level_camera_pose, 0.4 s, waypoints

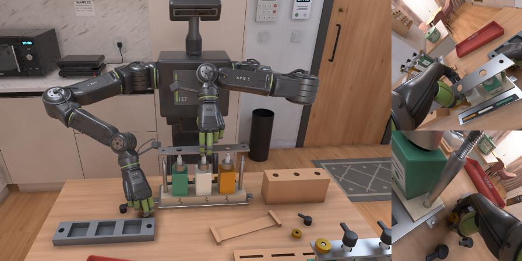R -161 649 685, 0 100 1, 48 1 -88, 22, tips 15 27 124, 24 65 125, 7 62 123, -10 43 56, -22 42 51. L 29 459 748, 0 100 -1, -7 1 100, 33, tips 15 -22 124, 24 -69 125, 6 -70 125, -10 -43 56, -22 -42 51. Base. Camera 664, 0 47 88, 100 0 0
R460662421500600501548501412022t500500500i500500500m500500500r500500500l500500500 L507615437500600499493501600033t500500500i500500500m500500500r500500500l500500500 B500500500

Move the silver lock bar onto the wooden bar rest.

R460659421500600501548501412075t500474500i500527500m500530501r500498504l500498504 L518616428500600500494500600018t502479495i499512497m500508498l501501501
